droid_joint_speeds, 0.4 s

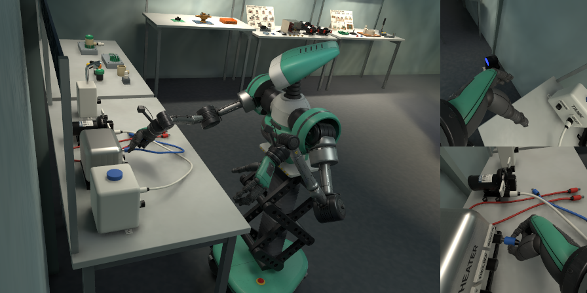R joints 67 11 -44 68 4 -100 142, 699 -171 76, 65 11 -75, -15 -95 -27, 6, tips 13 34 123, 15 64 125, 7 46 62, -10 44 56, -22 42 50. L joints 18 47 23 134 39 -101 105, 478 372 228, 68 -42 -61, -33 -91 26, 96, tips 15 12 123, 21 -106 124, 4 -106 125, -13 -107 122, -28 -104 102. Torso joints 235. Base. Camera 1034 1266 918, -42 -78 -47, -91 40 13

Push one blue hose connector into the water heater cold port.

[0.18, -0.26, -0.34, -0.49, -0.34, 0.01, -0.03, 1.00, 0.002, 0.032, -0.023, 0.010, -0.033, -0.026, 0.000, 0.000, 0.000, 0.000, 0.000, 0.000, 0.000, 0.000, 0.000, 0.00, 0.00, 0.00, -0.01, 0.00, 0.01, 0.00, 0.00, 0.000, 0.000, 0.000, 0.000, 0.000, 0.000, 0.000, 0.000, 0.000, 0.000, 0.000, 0.000, 0.000, 0.000, 0.000, 0.000, -0.001, 0.000, -0.002]
